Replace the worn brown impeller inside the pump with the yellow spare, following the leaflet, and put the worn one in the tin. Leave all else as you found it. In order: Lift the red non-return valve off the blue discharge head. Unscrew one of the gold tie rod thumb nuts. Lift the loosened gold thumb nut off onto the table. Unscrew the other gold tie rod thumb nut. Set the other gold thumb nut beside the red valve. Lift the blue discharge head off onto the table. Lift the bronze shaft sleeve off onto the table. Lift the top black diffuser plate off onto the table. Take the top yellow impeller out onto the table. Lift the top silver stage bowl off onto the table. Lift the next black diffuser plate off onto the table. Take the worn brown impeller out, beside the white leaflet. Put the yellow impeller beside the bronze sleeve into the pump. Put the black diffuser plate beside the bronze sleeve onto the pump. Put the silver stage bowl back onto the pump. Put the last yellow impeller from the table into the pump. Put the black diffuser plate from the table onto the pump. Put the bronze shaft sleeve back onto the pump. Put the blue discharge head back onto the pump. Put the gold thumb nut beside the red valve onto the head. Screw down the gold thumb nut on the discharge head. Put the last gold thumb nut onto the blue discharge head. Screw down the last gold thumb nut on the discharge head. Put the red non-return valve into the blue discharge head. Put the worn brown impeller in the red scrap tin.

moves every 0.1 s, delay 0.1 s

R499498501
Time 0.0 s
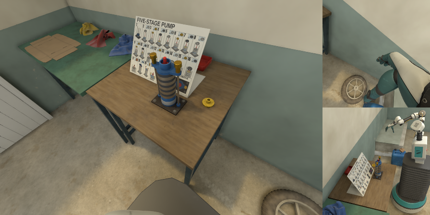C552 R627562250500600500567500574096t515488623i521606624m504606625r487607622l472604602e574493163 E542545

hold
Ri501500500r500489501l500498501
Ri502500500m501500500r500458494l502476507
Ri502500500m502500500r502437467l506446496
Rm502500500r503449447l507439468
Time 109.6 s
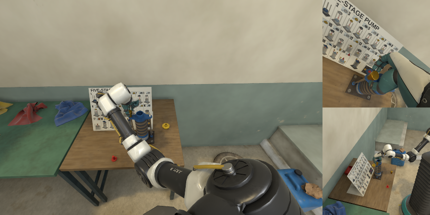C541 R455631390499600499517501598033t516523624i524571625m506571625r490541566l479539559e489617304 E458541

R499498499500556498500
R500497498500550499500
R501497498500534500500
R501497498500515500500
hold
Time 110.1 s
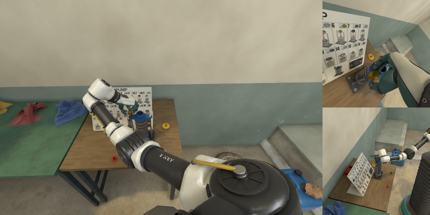C541 R455630390500600500587500550033t516523624i524571625m506571625r490540566l479539559e478599311 E458541

hold
hold
Rt499505500i500496500m500495500
hold
Rt500505500i500496500m500495500
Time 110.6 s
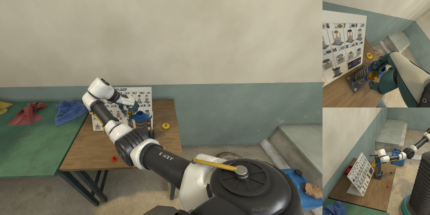C541 R455630390500600500588500547028t515525624i524569625m506568625r490540566l479539559e477598312 E458541

Rt500505500i500496500m500495500
Ri500496500m500499500
Rt500502499i500499500m500498499
Rt501508498i499497499m500495498r500500498l500500499
Rt501514496i499494498m499492497r500500497l500500497
R500498498500494500500t501512497i499495499m499494498
R500497498500481500500t501512497i499495499m500493498r500500497l501500497
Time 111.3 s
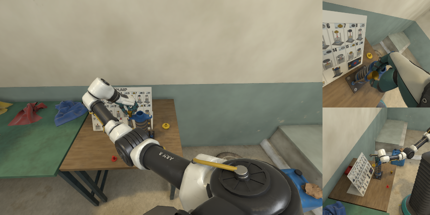C541 R455630390500600500588500548020t515530624i524565625m506565625r490540564l479539557e477598312 E458541

R500497498500469500500r500500497
R500498498501462500500l501501498
R500498499501457500500i499494498r500500497l500500498
R500498499500449500500
R500498499500443500500t499511497r500501497l500500498
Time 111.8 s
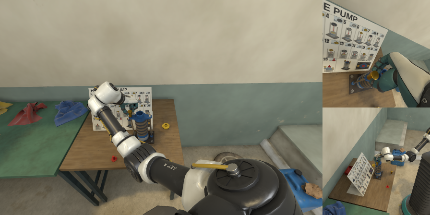C541 R455630390500600500546500589020t516530624i524565625m507564626r490540560l479540554e483611306 E458541

R500498499500440500500
R500498499500440500500t500514496m499493497l500501498
R499498499500439500500t500516495i499494498r500501499
R499498498500440500500t500517494i499493498m500492496l500501499
R499498498500440501500m500492497r499501499l500501499
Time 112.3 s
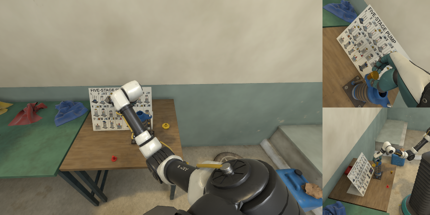C541 R455630390501600500447501585020t515529624i523564625m506564625r490541557l479541551e500620308 E458541

R499498498500439501500t500517495r499501499
R499498498499440501500
R499498498499443500500
R499498498499448501500
R499498498500453501500
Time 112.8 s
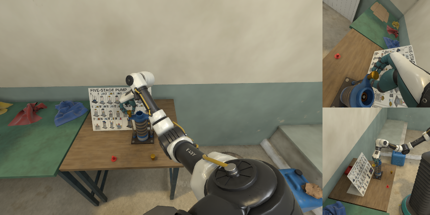C541 R455630389501600500400501500019t515529624i523564625m506563625r490542556l478541551e510609323 E458541

R499498498500460501500
R499498498500467500500
R499498498500472500500
R499498498500479500500
hold
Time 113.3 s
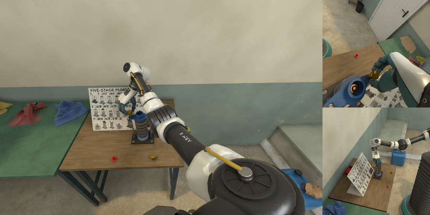C541 R455630390500600499418500442019t515529624i524564625m506563625r490542556l478541551e500590332 E458541

hold
hold
R499498497501505499500t499512497i499496499m500495498r500501500
R499498497501512499500t500504499i500499499m500498499r500501500
R499498498500522500500t500499500i500501500m500501500r500499500
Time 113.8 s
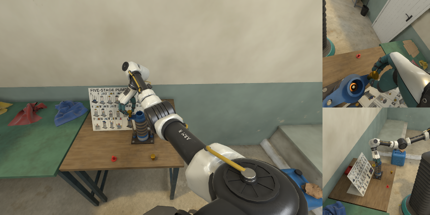C542 R455630389500600500419500441020t515529624i523564625m506563625r490542556l478541551e498586333 E458541

R499498498500531500500t501497500i500504500m500503500r500499500
R500498497500537500500t501496500i500505500m500505500
R501499497500545500500
R501499498500552500500i500501500m500503500
R500499498500557500500t500499500i500500501m500502500r500500503l500499501
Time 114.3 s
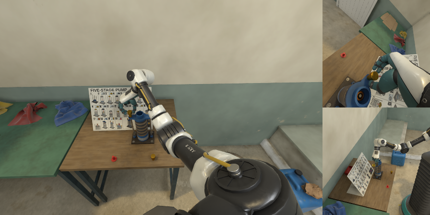C542 R455630389500600500400500499030t516524625i524569625m506568625r490542556l478541551e509605326 E458541

R499498498500560500500i500501501r500499504l500498505
R499498498501561500500l500499504
R499498499501561500500t499500500i500501500r500499506l501499506
R499499499500561499500
R500499499500561499500r500500504l501499504
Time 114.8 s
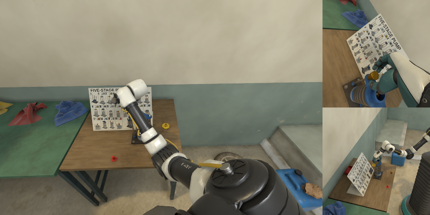C541 R455630390499600500447500585032t515523625i524570626m506570625r490540563l478539557e505620311 E458541

R500498498500561499500r500500502
R500498498500560499500l500500501
R499498499500560498500r500500501
R499499499500560498500
R499498498500557499500
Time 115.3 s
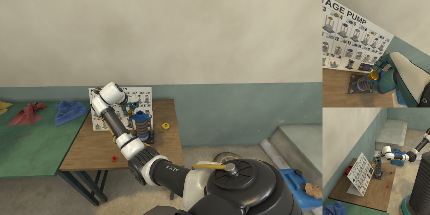C541 R455630390499600500547501588032t515523625i524570625m506570625r490540566l478539559e486614305 E458541

R500497498500550499500
R501497498500533499500
R501497498
R501498498500503500500
hold
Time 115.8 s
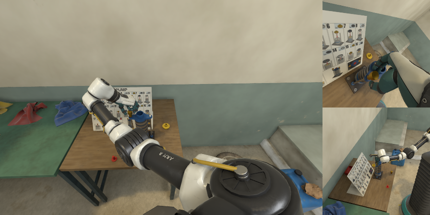C541 R456630389501600500588500547032t515523625i524570626m506570625r490540566l478539559e477598312 E458541

R500498498
Rt500506500i500495500m500495500
hold
Rt500506500i500494500m500495500
Rt500501500i500499500m501500500
Rt501506498i499497499m500498499r500500499
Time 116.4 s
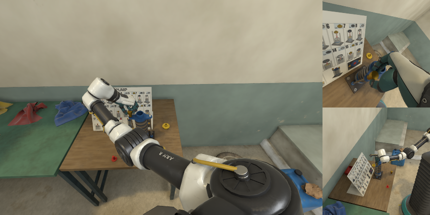C541 R455630390500600500588500547023t515528625i524566626m506566625r490540566l478539559e477598312 E458541

Rt501513496i499494498m500495498r500500497l501500497
Rt502517494i499492497m499493497
Rt501516495r500500497
R500498499500494500500i499491498m500493498r500500497l501501497
R500497499500481500500
R500497499500469500500r500500497
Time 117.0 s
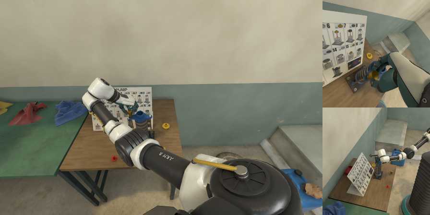C541 R455630389500600499585500552019t515530624i524565625m506564625r490540561l479539555e478601310 E458541

R500498499500462500500r500500497l500500498
R500498499500457501500
R500498499500449501500
R500498499500443500500t502516495r500501498l500501498
R499498499501440500500
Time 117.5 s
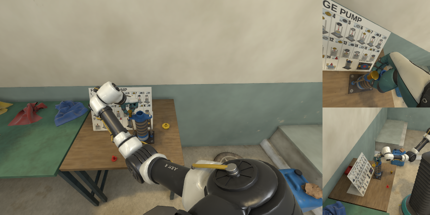C541 R455630390500600499537501593019t514530624i524564625m506564625r490540558l479540553e486613305 E458541

R499498499501440500500
R499498498500439500500r499501499l500501499
R499498498500440500500
R499498498499439500500
R499498498499439500500r500502499
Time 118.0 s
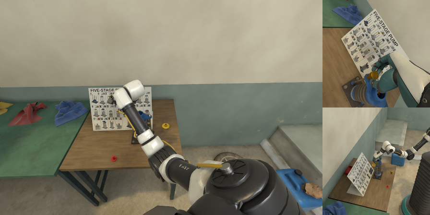C541 R455630390501600500431500572019t515529624i524564625m506563625r490542556l478542551e507618314 E458541

R499498498499440501500
R499498498499442501500
R499498498499448501500
R499498497500453501500
R499498497500460501500
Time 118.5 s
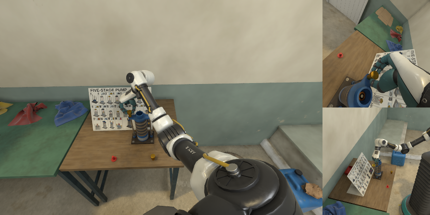C541 R455630390501600500400501491019t515529624i524564625m506563625r490543556l478542551e509605326 E458541

R499498497500467500500
R499498498500472500500
R499498497500479500500
hold
hold
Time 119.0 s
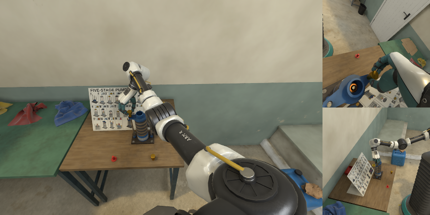C542 R455630390500600499420499440019t515529624i524564625m506563625r490543556l478542551e498586333 E458541

hold
R500498497501505499500t500512497i499495498m500497498
R500498497501511499500t500504499i500498499m500499499
R500498497501520500500t500499500i500501500m500501500
R500498497500529500500t501497500i500504500m500503500
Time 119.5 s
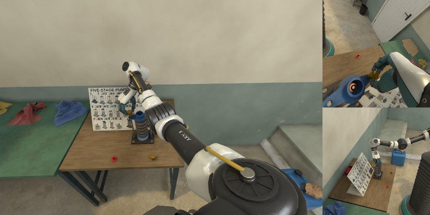C542 R455630389500600500418500443020t514528624i524564625m506564625r490543556l478542551e499588332 E458541

R500498498500538500500t501496500i500506500m500505500
R500499498500544500500
R500499498500550500500m500503500
R500499498500555500500r500499502l500499501
R499498498500558500500m500501500r500498506l500498505
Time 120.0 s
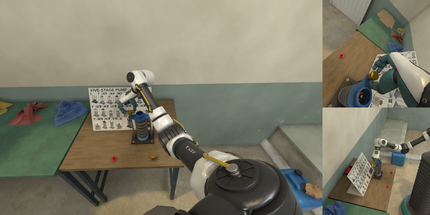C541 R455630389501600500400501505030t515524624i524570625m506569625r490543556l478542551e511609324 E458541

R499498498501560500500r500498504l500499504
R499498498501560500500r500498507l501499506
R500499499500560499500r500499505
R500499499500560499500m500501500l501499504
R500499499500560499500r500500502l500500502
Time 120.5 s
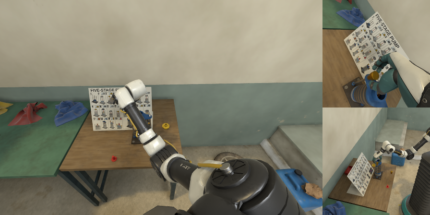C541 R455630390499600499452500588031t515523624i524570625m506570625r490540564l479539557e501620308 E458541

R499498498500560499500
R499498499500560499500r500500501
R499498499500559498500
R500498498500557498500
R500497498500553499500
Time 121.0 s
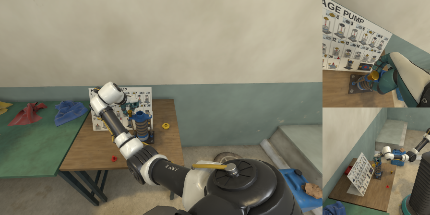C541 R455630390499600500551501586032t515523624i524570625m506570625r490540566l478539559e484611306 E458541

R500497498500544500500
R501497498500531500500
R501498498500517500500
hold
hold
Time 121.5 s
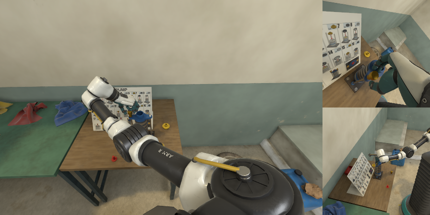C541 R456630389500600500593500537032t515523624i524570625m506570625r490540566l478539559e476594314 E458541

hold
Rt500503500i500497500m500498500
Rt500505500i500496500m500496500
Ri500496500
Rt500504500i499496500m500496500
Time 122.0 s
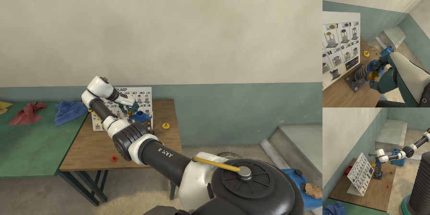C541 R455630390500600499593500536026t515527624i524567625m506568625r490540566l478539559e476593314 E458541

Rt500504500i499496500m500496500
Rt500499500i499500500m500496501
Rt500502499i500499499m500501500
Rt501509498i500496499m500498499r500500498l501500499
R500498498500499500500t501513497i499494499m500496498r500500497l501500497
R500498498500489500500i499494499
R500498499500475500500i499493498m500494498r500500497l501500497
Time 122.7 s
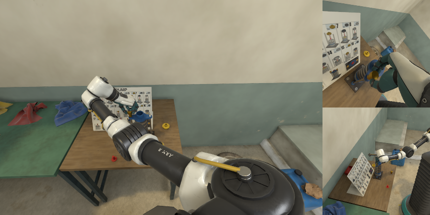C541 R455630389500600499593500537021t515530624i524565625m506565625r490540564l479539558e476593314 E458541

R500498499501461500500t501512497r500500497
R500498499501451500500t501513497i499492498l500500498
R500498498501444500500t501514496m500494498r500500497l500500498
R500498499500441500500t501516495i499492498m499493497l500500498
R500498499500441500500i499491498r500501497l500501498
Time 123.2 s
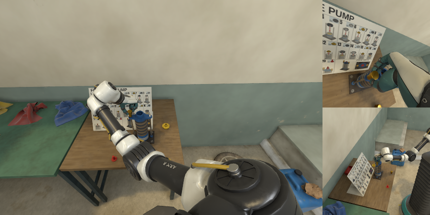C541 R455630390500600500550501587020t515530624i524564625m506565625r490540560l479539554e484611306 E458541

R500498499500440500500l500501498
R500498499501439500500
R499498499501439500500r500501499l500501499
R499498499500439500500
R499498499499440500500
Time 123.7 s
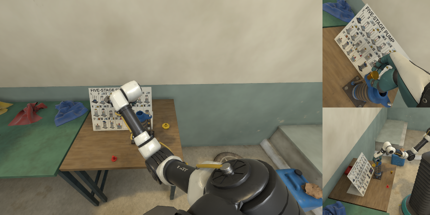C541 R455630390500600500450500587019t515530624i524564625m505564624r490541557l478541552e501620309 E458541

R499498499499440500500t501517495r499501499l500501499
R499499499499440500500
R499498498499443501500
R499498498499447501500
R499498498499454501500
